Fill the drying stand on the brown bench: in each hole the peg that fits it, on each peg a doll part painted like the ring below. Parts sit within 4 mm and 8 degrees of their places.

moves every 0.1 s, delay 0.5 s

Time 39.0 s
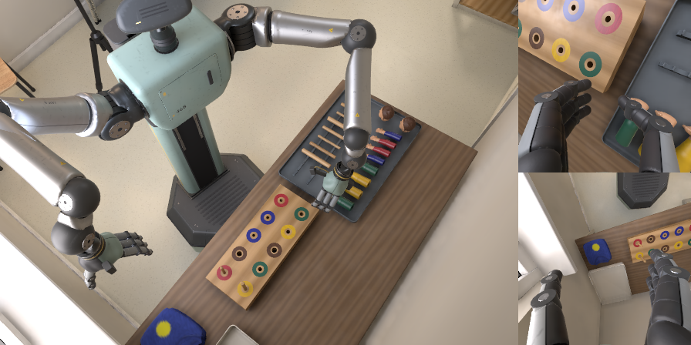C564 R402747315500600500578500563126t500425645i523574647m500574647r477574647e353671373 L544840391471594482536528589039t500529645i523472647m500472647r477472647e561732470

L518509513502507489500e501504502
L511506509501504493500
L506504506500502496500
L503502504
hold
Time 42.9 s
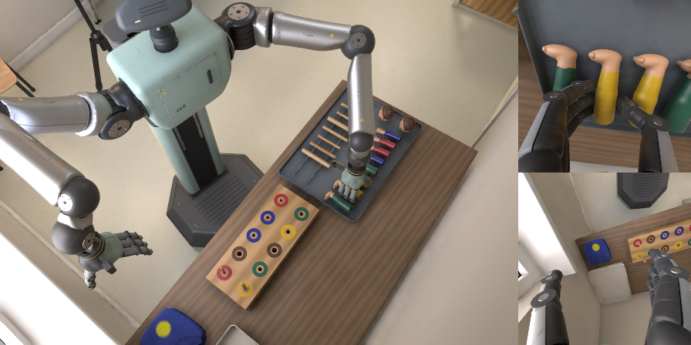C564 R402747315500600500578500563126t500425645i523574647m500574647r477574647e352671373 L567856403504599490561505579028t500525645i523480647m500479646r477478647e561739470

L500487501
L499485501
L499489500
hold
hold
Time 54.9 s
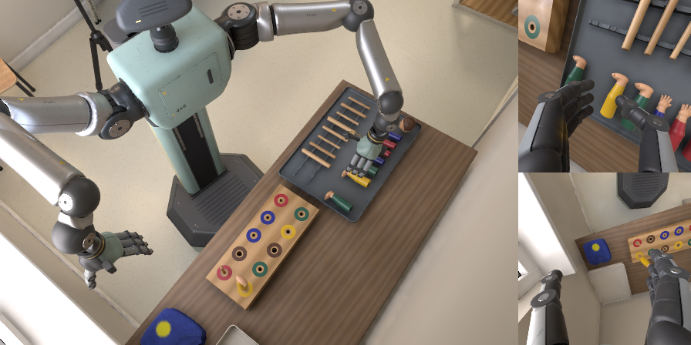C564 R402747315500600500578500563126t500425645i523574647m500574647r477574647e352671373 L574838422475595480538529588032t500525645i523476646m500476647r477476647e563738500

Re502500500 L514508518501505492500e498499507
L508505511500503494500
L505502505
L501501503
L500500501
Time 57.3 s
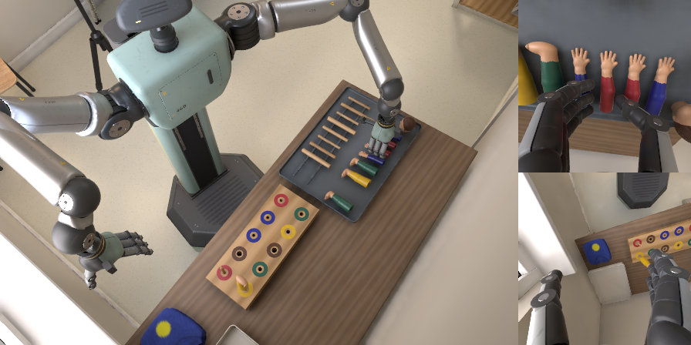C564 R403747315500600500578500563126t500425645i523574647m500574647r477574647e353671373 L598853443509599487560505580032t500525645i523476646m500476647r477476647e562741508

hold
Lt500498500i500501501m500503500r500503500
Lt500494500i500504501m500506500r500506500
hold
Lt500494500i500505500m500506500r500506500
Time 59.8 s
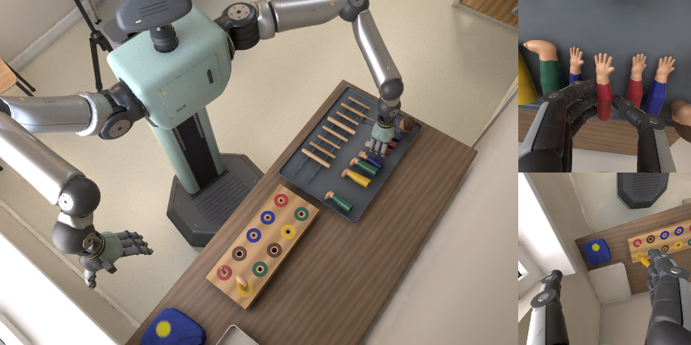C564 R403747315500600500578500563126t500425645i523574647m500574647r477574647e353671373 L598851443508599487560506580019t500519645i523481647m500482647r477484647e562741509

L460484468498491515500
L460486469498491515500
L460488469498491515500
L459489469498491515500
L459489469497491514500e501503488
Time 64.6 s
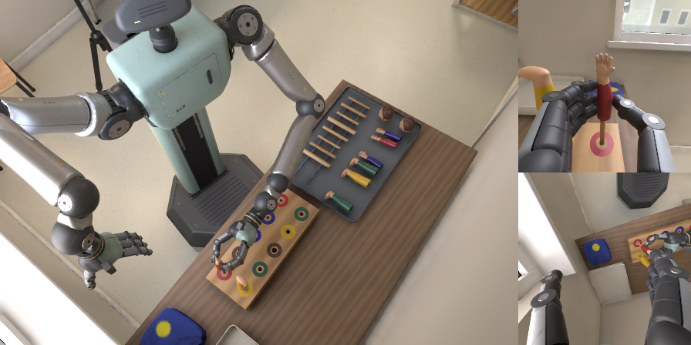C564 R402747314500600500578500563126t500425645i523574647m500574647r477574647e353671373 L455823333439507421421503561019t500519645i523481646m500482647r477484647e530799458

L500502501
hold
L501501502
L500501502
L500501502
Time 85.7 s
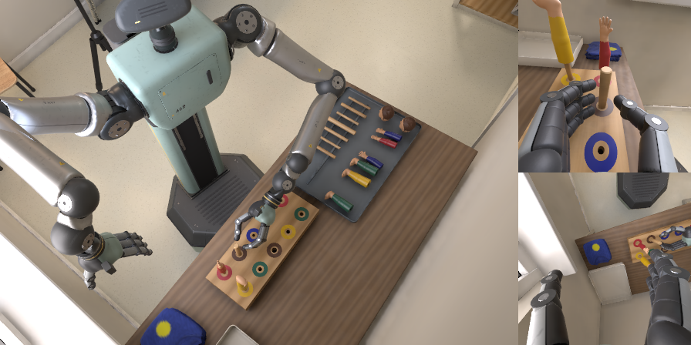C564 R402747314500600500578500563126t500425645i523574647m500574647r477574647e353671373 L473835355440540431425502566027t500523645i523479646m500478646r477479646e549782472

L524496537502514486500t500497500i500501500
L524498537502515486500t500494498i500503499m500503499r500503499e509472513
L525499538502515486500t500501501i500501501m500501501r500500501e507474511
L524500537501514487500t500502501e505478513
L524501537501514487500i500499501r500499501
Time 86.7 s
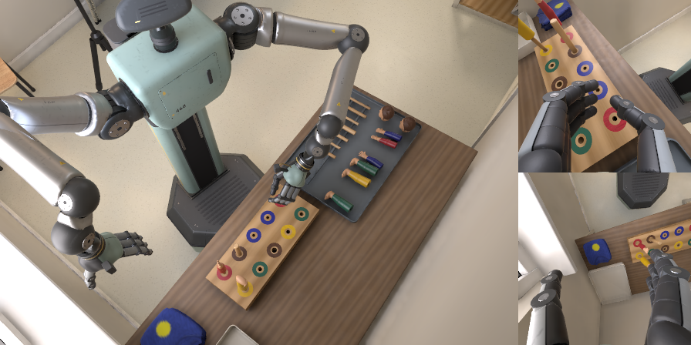C564 R402747314500600500578500563126t500425645i523574647m500574647r477574647e353671373 L501831394442573464475526593019t500518645i523482647m500481647r477481647e563753490

L523507536502514486500e500487511
L522507535501514486500
L522508536501514486500
L522509536502513486500
L522511535502513486500
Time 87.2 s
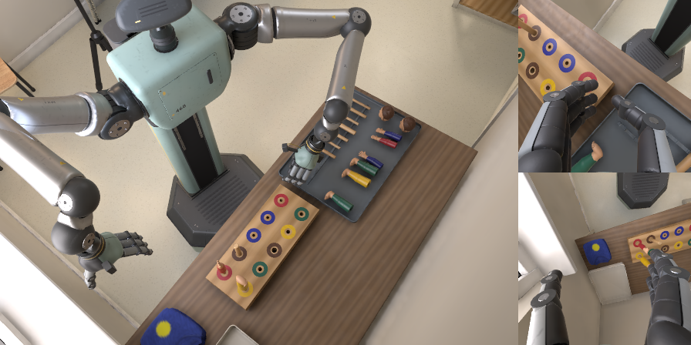C564 R402747315500600500578500563126t500425645i523574647m500574647r477574647e353671373 L516834416458589480510526596020t500520645i523482647m500482647r477481647e563745498

L521513535502514487500
L519514533501513487500
L517513528501511488500
L514511523501510490500
L509509516501507492500
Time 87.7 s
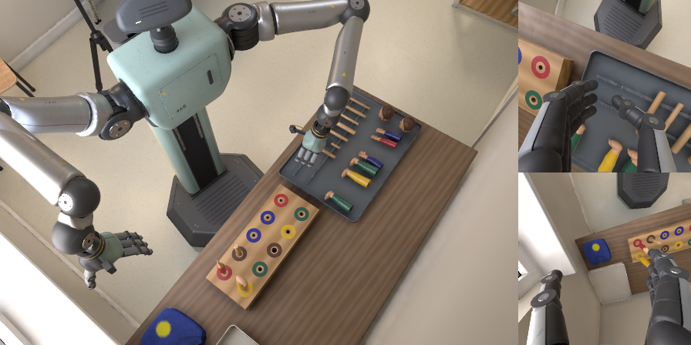C564 R402747315500600500578500563126t500425645i523574647m500574647r477574647e353671373 L529839433477597489538519591020t500520645i523482647m500482647r477481647e562743508

L505507510501504495500
L502503505500502498500
L501501503
hold
hold
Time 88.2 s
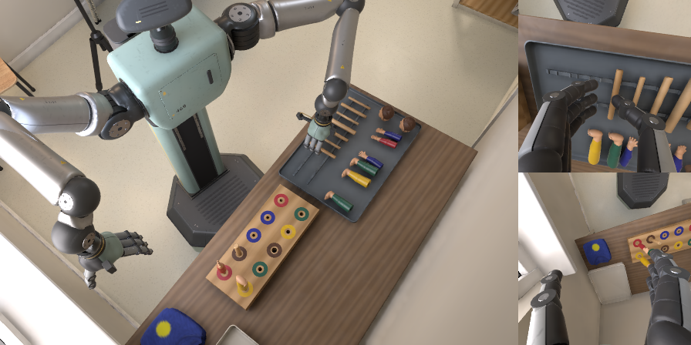C564 R402747315500600500578500563126t500425645i523574647m500574647r477574647e353671373 L539846448496600494559508580020t500520645i523482647m500482647r477481647e560744517

hold
hold
hold
L499499499
hold
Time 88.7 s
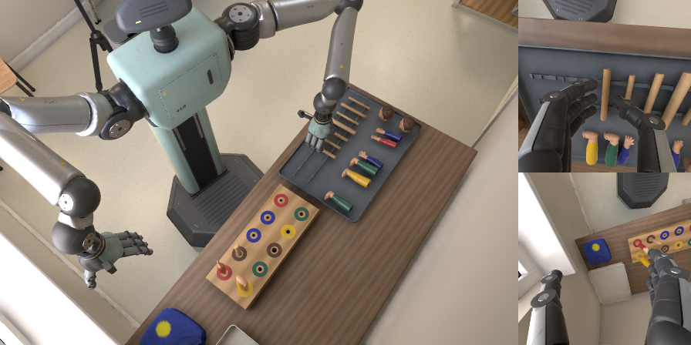C564 R402747315500600500578500563126t500425645i523574647m500574647r477574647e353671373 L541848450499600494562506578020t500520645i523482647m500482647r477481647e560745518

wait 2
L499507501e501500494
L499515500e503501493
L499517500
L500515500
L499511501
L499506501
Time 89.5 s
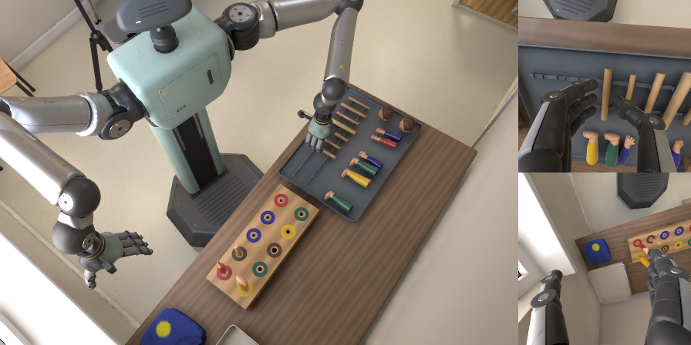C564 R402747315500600500578500563126t500425645i523574647m500574647r477574647e353671373 L540849450499600494562505579020t500520645i523482647m500482647r477481647e560744517

L499502501
hold
hold
Lt500498500i500503500m500503500r500502500
Lt500495500i500506500m500506500r500505500
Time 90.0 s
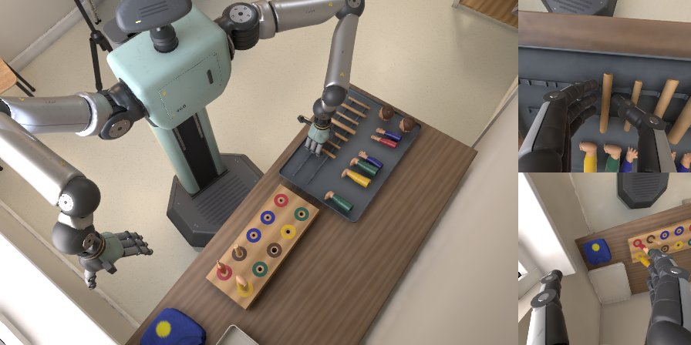C564 R403747315500600500578500563126t500425645i523574647m500574647r477574647e353671373 L540856449498600494562505579020t500520645i523482647m500482647r477481647e560747515

Lr500505500
Lt500495500i500506500m500506500r500505500
Lt500495500i500506500m500506500r500506500
Lt500499500i500506500m500506500r500505500
Li500501499m500501499r500506499
Lt500494497i500503498m500503498r500502498
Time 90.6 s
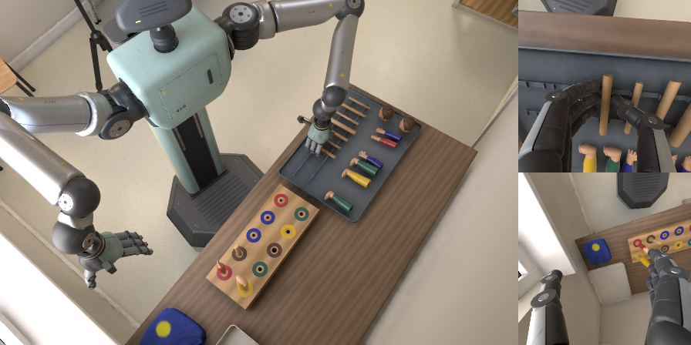C564 R402747315500600500578500563126t500425645i523574647m500574647r477574647e353671373 L540856449499600494562506578012t500516645i523486647m500486647r477485647e560747515

Lt500488495i500504497m500504497r500503498
Lt500485493i500507497m500507497r500503498
Lt500486494r500505498
L499496500t500487495
L499492500r500506498
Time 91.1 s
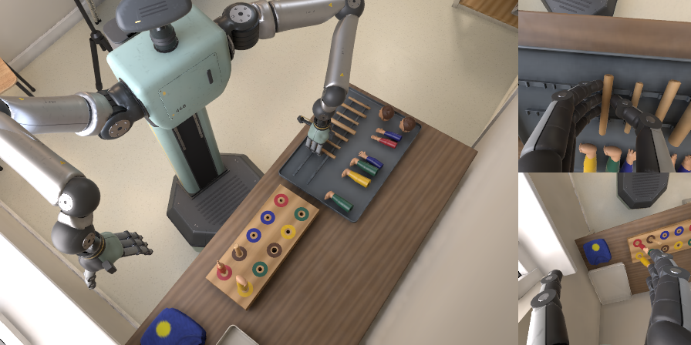C564 R402747315500600500578500563126t500425645i523574647m500574647r477574647e353671373 L540856449499600494562506578009t500516646i523489647m500489647r477489647e560747515

L500487501
L500486501
L499490501
hold
hold
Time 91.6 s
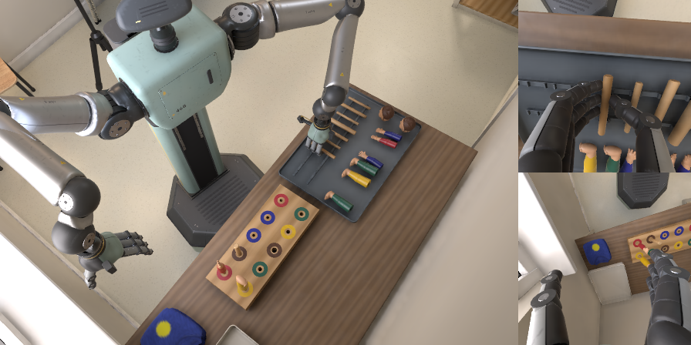C564 R402747315500600500578500563126t500425645i523574647m500574647r477574647e353671373 L540854449499600494562506578008t500514645i523489646m500489647r477488646e560746515

hold
L497491494500497504500
L494483487499494509500
L491479479499491512500
L489477472499490514500
L487479468498490515500
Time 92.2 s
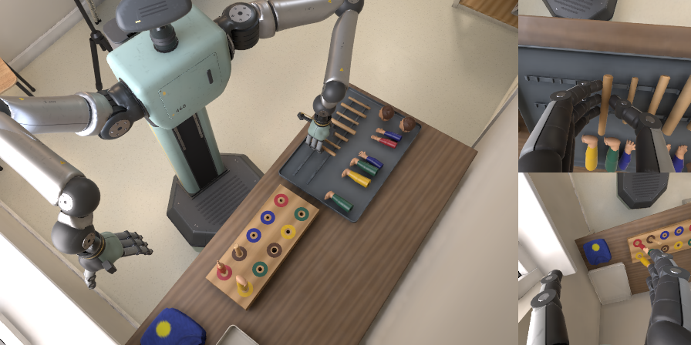C564 R402747315500600500578500563126t500425645i523574647m500574647r477574647e353671373 L540851449498600494562506578008t500514645i523489646m500489647r477488646e560745516

L486481466498489515500
L485484466498489515500
L485486464498489515500e504501480
L485488464498489515500e505501478
L485489464498490515500
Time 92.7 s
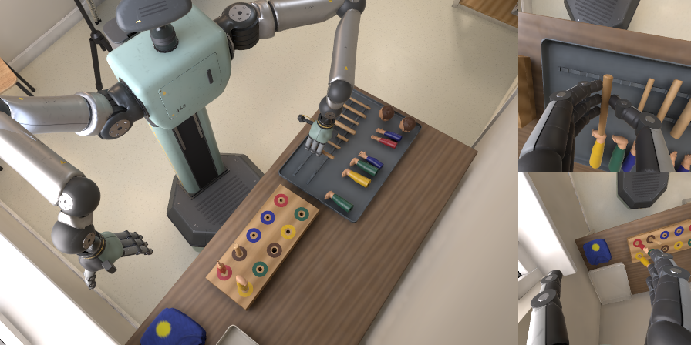C564 R402747315500600500578500563126t500425645i523574647m500574647r477574647e353671373 L535840437477597490546519587008t500514645i523489646m500489647r477488646e562743511

L485490464498490516500
L484491464498489516500
L485492464498489515500
L484493464498489515500
L484493464497489515500
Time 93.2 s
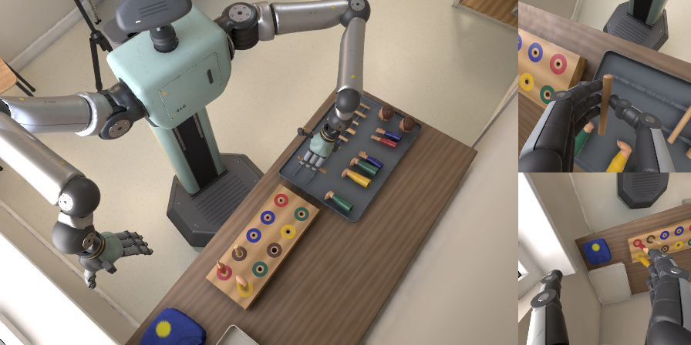C564 R402747315500600500578500563126t500425645i523574647m500574647r477574647e353671373 L527834419456588483523530593008t500514645i523489646m500489647r477488646e563744501

L484494463497489515500
L484495463498489515500e497517484
L484495464498489514500e497517483
L484495463497489515500
L484497463497489515500
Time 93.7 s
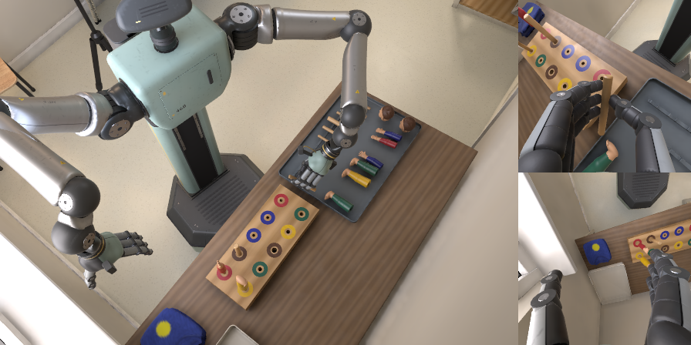C564 R402747315500600500578500563126t500425645i523574647m500574647r477574647e353671373 L516829397436570468492534594008t500514645i523489646m500489647r477488646e563751492

L483497463498489515500
L483497463498489515500
L483498463498489515500
L483500464498489515500
L482500464497488515500e483530483
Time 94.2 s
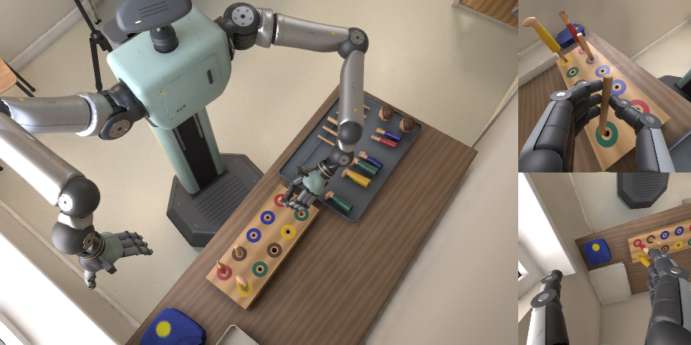C564 R402747314500600500578500563126t500425645i523574647m500574647r477574647e353671373 L507826376427550453464530588008t500514645i523489646m500489647r477488646e560762483

L481501464497488515500e481530482
L481503464498489515500
L481505466498489514500
L482506470498489513500
L484507476498491512500
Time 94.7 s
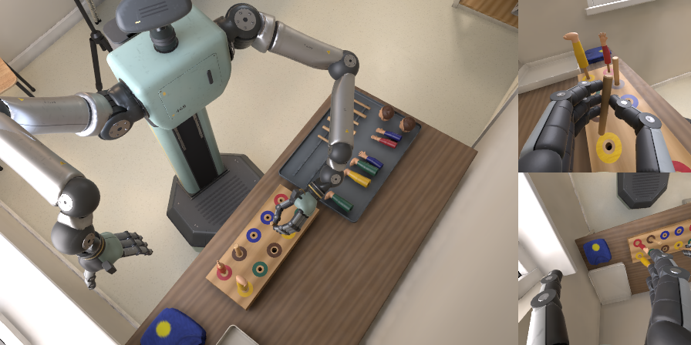C564 R402747314500600500578500563126t500425645i523574647m500574647r477574647e353671373 L498826357426529439443519579008t500514645i523489646m500489647r477488647e553777474

L488505483499493509500
L492504490499495506500
L496502495499497503500
L498501499
L499500500500499500500
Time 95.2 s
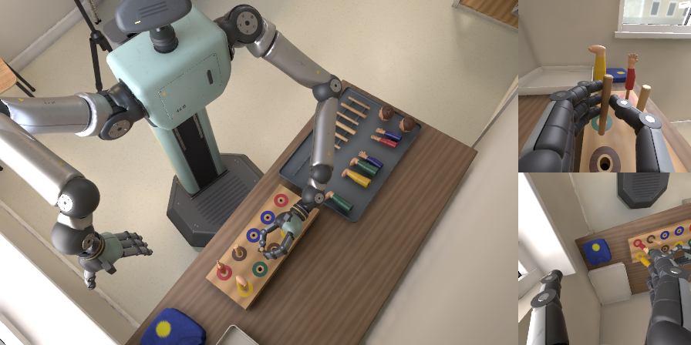C564 R402747314500600500578500563126t500425645i523574647m500574647r477574647e353671373 L487828337435507424424502565008t500514645i523489646m500489647r477488647e539794466

Li500506498m500507498r500507497
hold
hold
hold
hold
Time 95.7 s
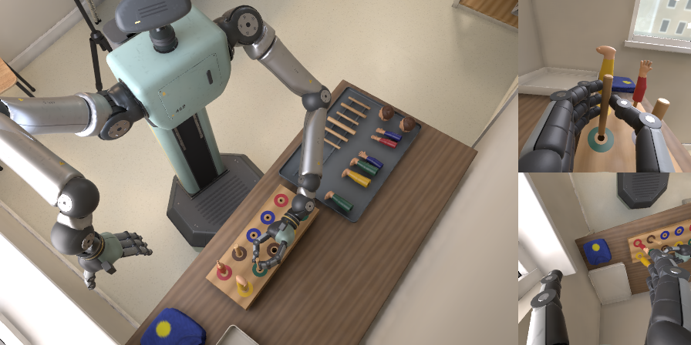C564 R402747314500600500578500563126t500425645i523574647m500574647r477574647e353671373 L485830334439503421421498561008t500514645i523489646m500489647r477488647e535798464

hold
L501499502
hold
L501498502
hold
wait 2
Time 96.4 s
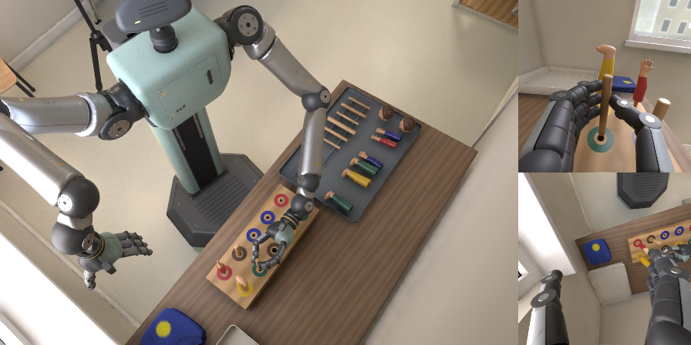C564 R402747314500600500578500563126t500425645i523574647m500574647r477574647e353671373 L484830334439503421421497561008t500514645i523489647m500489647r477489646e535798464

L500502501
L500504501
L499505501
L500504501
L500504501
L500503502
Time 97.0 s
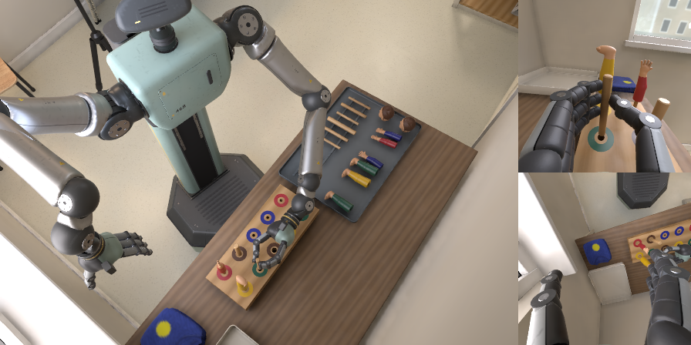C564 R402747314500600500578500563126t500425645i523574647m500574647r477574647e353671373 L485830334439503421421497561008t500514645i523489647m500489647r477489646e535798464

L500502502
hold
L500501501
hold
L500502502
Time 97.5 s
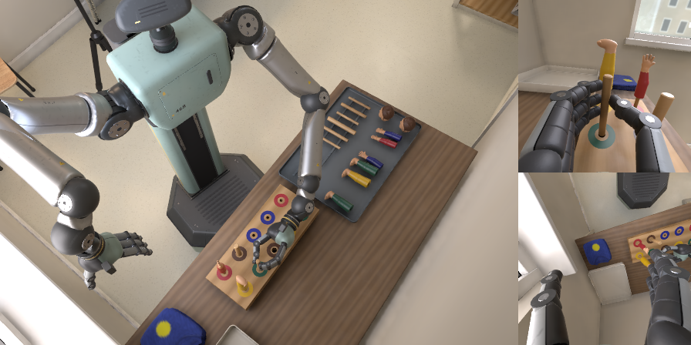C564 R402747314500600500578500563126t500425645i523574647m500574647r477574647e353671373 L484833334439503421421497561008t500514645i523489647m500489647r477489646e533799464

L500503502
L500504501
L500505501
L500505501
L500505501
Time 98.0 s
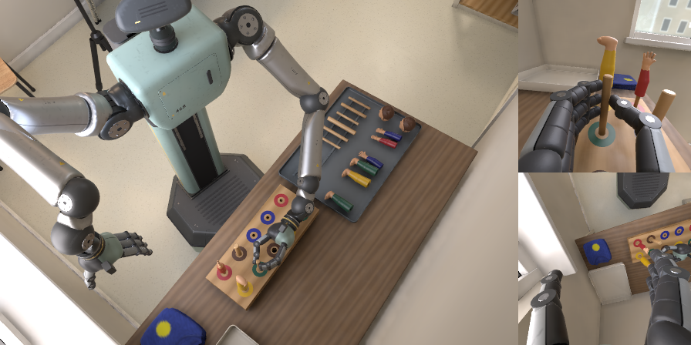C564 R402747314500600500578500563126t500425645i523574647m500574647r477574647e353671373 L485834334439503421421497561008t500514645i523489647m500489647r477489646e533799463

L500505502
L500505502
L500504501
L500504501
L500504501
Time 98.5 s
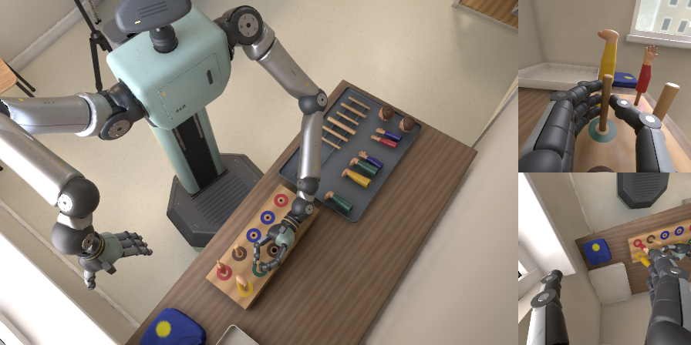C564 R402747314500600500578500563126t500425645i523574647m500574647r477574647e353671373 L485838334439503421421497561008t500514645i523489647m500489647r477489646e532800463

hold
hold
hold
Lt500493498i500504499m500504499r500503499
Lt500499500i500501500m500501500r500501500
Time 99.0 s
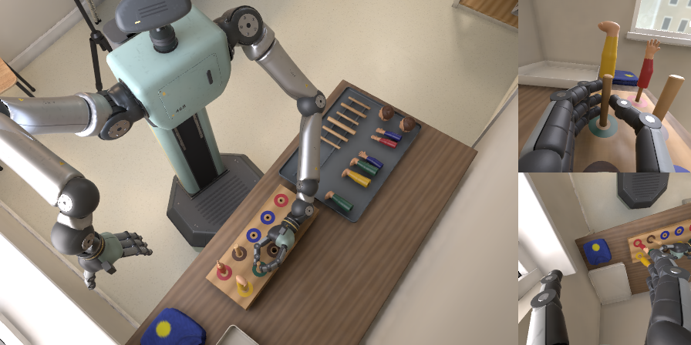C564 R402747314500600500578500563126t500425645i523574647m500574647r477574647e353671373 L485840334439503421421497561008t500514645i523489647m500489647r477489646e530801462

Lt500501500i500499500m500499500r500499500
hold
Lt500501500i500499500m500499500r500499500
Li500498500m500499500r500499500
Lt500504500i500495500m500496500r500496500
Lt500505499i500494499m500494499r500495500
Lt500504499
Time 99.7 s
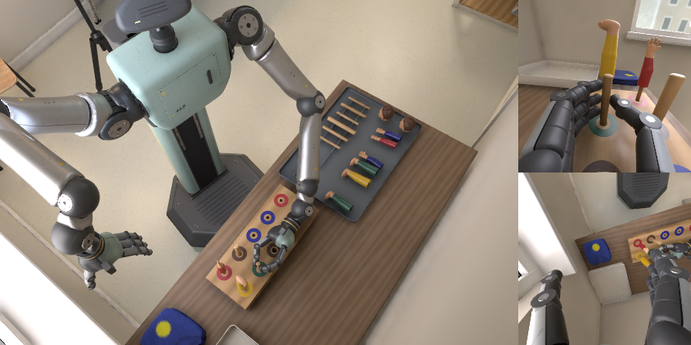C564 R402747314500600500578500563126t500425645i523574647m500574647r477574647e353671373 L485840334439503421421497561011t500516645i523488647m500488647r477487646e530801462

Lt500501500i500498500
Lm500499500
Lt500499500
L502498504t500503500i500496500m500496500r500496500
L506498509500501499500t500507500i500493500m500493500r500492500
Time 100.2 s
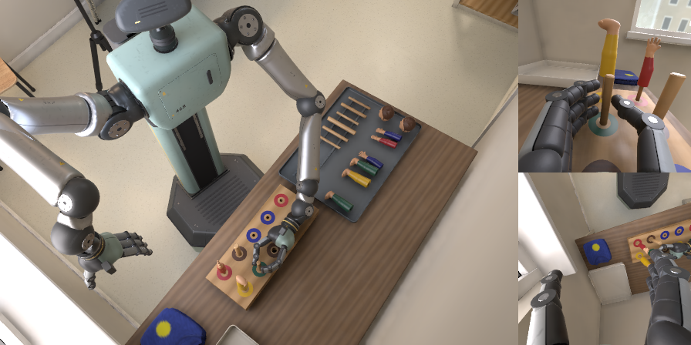C564 R402747314500600500578500563126t500425645i523574647m500574647r477574647e353671373 L485840334439503421421497561019t500520645i523483646m500483647r477483646e530801462

L512498517500503496500t500510500i500490500m500490500r500489500e515490509
L518497525500505492500t500512500i500488500m500489500r500488500e524482513
L524495532501507489500t500512500i500488500m500488500r500488500
L529494539502508486500t500513500i500488500m500488500r500488500
L531493542502509485500t500510500i500491500m500490500r500491500
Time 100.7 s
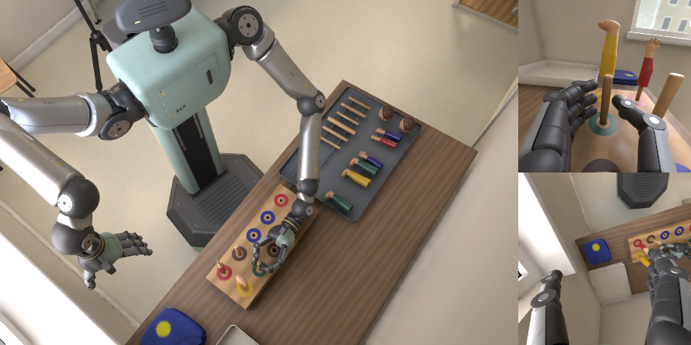C564 R402747314500600500578500563126t500425645i523574647m500574647r477574647e353671373 L486840335438504421421498561025t500522645i523479647m500479647r477479647e531800463

L533493544502510485500m500494500
L533493543502510485500
L533494543502510485500e522461519
L533494543502510485500
L533494543502510485500
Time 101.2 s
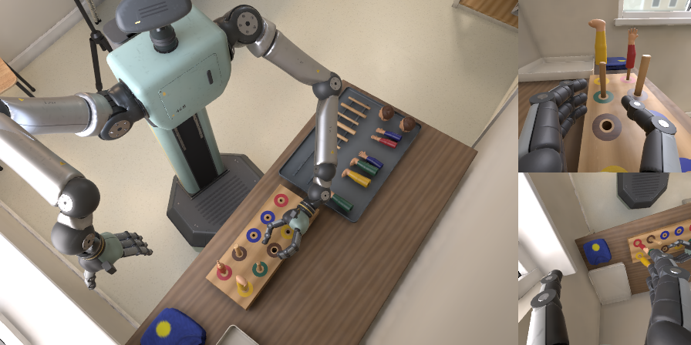C564 R402747314500600500578500563126t500425645i523574647m500574647r477574647e353671373 L499838353432519429430513571057t500538645i523463647m500463647r477463647e547787474

L533494544502510485500
L533494543502510485500
L531494542502510485500
L533494542502510484500e507468513
L532495542502510485500
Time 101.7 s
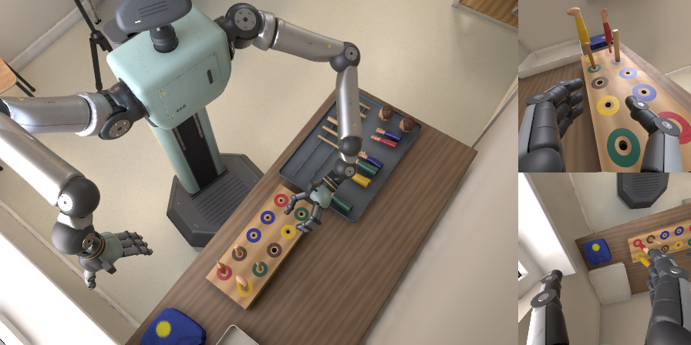C564 R402747314500600500578500563126t500425645i523574647m500574647r477574647e353671373 L518835375429541442450528582063t500541645i523461647m500460647r477460647e559768486

L533495542503510485500
L532496543503510485500
L532496543502510484500
L531497542502510484500
L532496542503510484500e497483513
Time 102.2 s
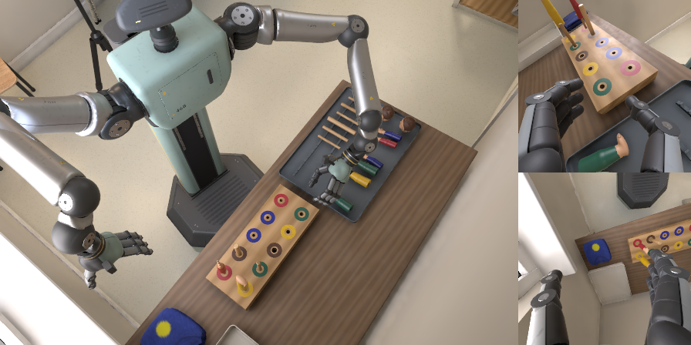C564 R402747315500600500578500563126t500425645i523574647m500574647r477574647e353671373 L537833398435561455474537589063t500541645i523461647m500460647r477460647e563751497

L533497543503510485500e498482512
L532498542502510485500
L532498542502510484500
L532499543503509484500
L531499542503509484500
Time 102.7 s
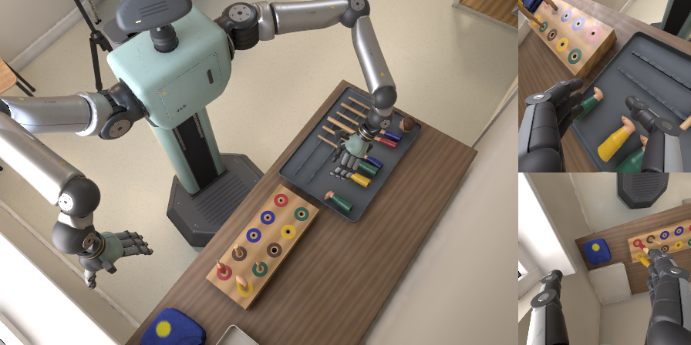C564 R402747315500600500578500563126t500425645i523574647m500574647r477574647e353671373 L556832421449580468501538592063t500541645i523461647m500460647r477460647e562741507

L532500543502509484500
L532501542502510484500
L531501542502509485500
L531502542503509485500
L531504542503509484500
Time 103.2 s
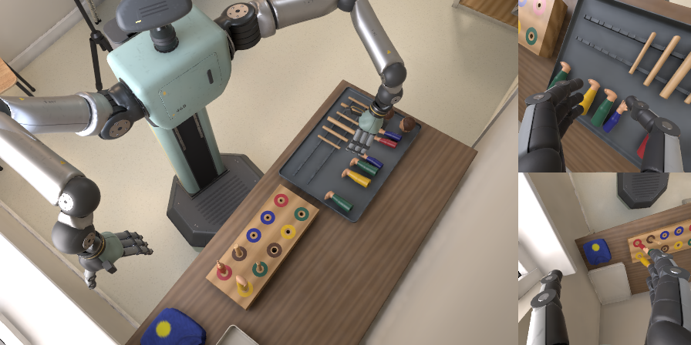C564 R403747315500600500578500563126t500425645i523574647m500574647r477574647e353671373 L576831445471593478530530591063t500541645i523461647m500460647r477460647e560737518

L529506540502509484500
L526507536502508486500
L520507528501507489500
L514506521501505491500
L508504513501503494500
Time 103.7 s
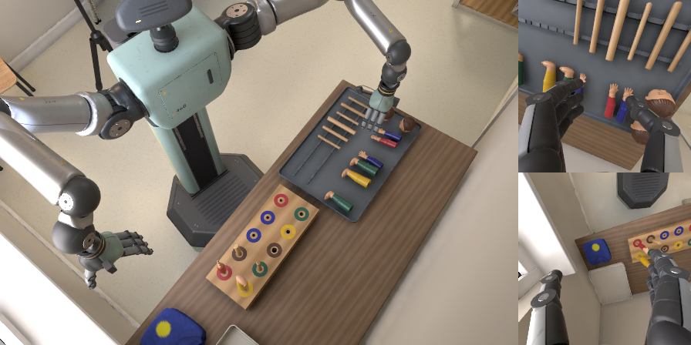C564 R403747315500600500578500563126t500425645i523574647m500574647r477574647e353671373 L595833468496599484552516584063t500541645i523461647m500460647r477460647e554738531

L504502506
L501501503
hold
hold
hold
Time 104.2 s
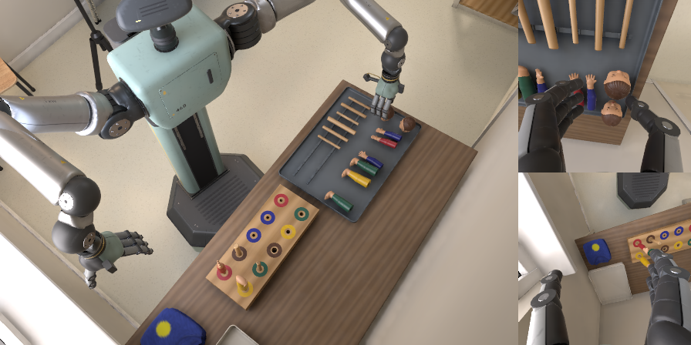C564 R403747315500600500578500563126t500425645i523574647m500574647r477574647e353671373 L604837479509598485561506579063t500541645i523461647m500460647r477460647e549741540

hold
hold
L498499499
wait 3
L502504503
L505509507
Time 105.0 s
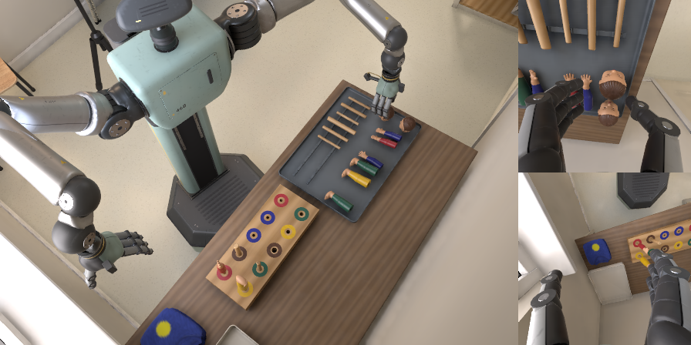C564 R403747315500600500578500563126t500425645i523574647m500574647r477574647e353671373 L605837480510598485562506579063t500541645i523461647m500460647r477460647e549741540

L504511507500501499500
L502512505
L501513502
L499513500
L498512500
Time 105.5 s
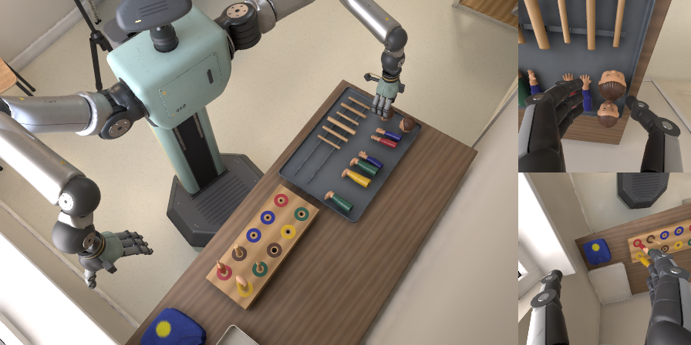C564 R403747315500600500578500563126t500425645i523574647m500574647r477574647e353671373 L606840481510598485562506579063t500541645i523461647m500460647r477460647e550741539

L498510500
L499507500
L499504501
L499502501
hold
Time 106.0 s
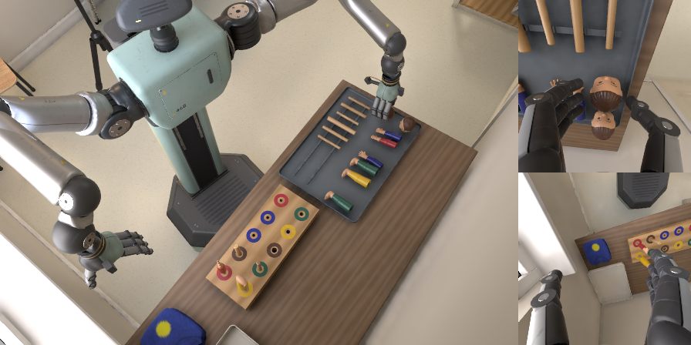C564 R403747315500600500578500563126t500425645i523574647m500574647r477574647e353671373 L607847482510598485562505578063t500541645i523461647m500460647r477460647e551742537

hold
Lt500498500i500502500m500502500r500502500
Lt500495500i500505500m500505500r500505500
hold
Lt500495500i500505500m500505500r500505500
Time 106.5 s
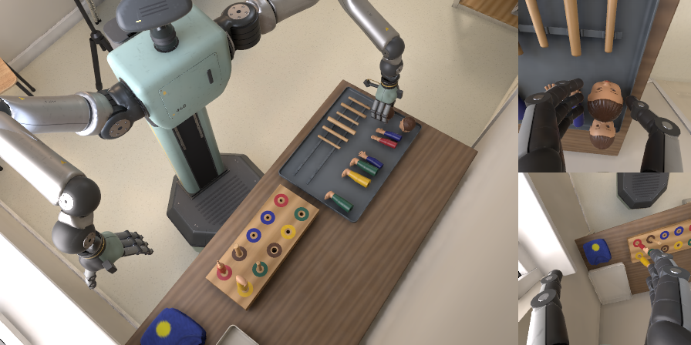C564 R403747315500600500578500563126t500425645i523574647m500574647r477574647e353671373 L607850482511598485562505578063t500541645i523461647m500460647r477460647e551742537

Lt500495500i500505500m500505500r500505500
Lt500495500i500505500m500505500r500505500
Lt500495500i500506500m500505500r500505500
Lt500500499i500506500m500500499r500505500
Li500506500r500505500
Li500506500r500505500
Li500506500r500505500
